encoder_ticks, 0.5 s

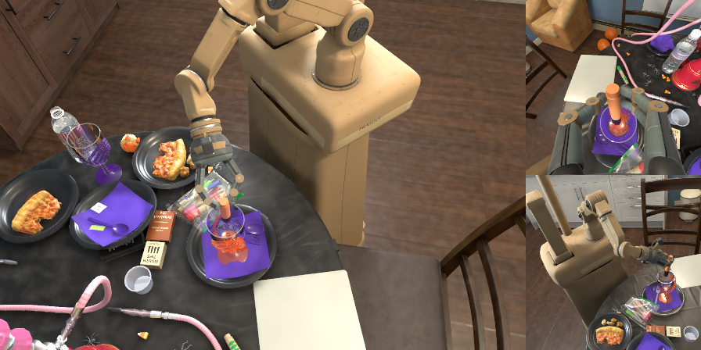R joints 92 47 90 57 65 -54, 222 -409 289, 78 -25 -57, -31 -95 -1, 15, tips 0 -15 122, 10 14 123, -10 15 123. Torso joints 541. Camera 582 -533 923, -48 28 -83, 55 84 -3
3097,2585,3076,2692,2784,1429,15,0,-15,122,10,14,123,-10,15,123,541

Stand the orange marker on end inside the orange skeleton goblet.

3102,2718,3053,2772,2759,1307,0,0,-8,120,10,9,121,-10,11,122,541
